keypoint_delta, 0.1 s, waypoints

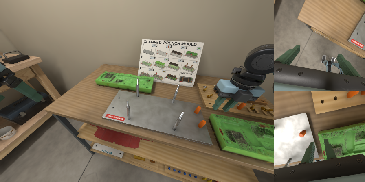R 358 305 253, 0 100 -1, 97 0 -24, 28. L -363 193 198, -1 98 21, 100 1 1, 110. Base. Head 0 40. Camera 409, 0 64 77, 100 0 0

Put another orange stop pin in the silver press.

R580507542503500501503499501 L499499501502499499502501499 E499500
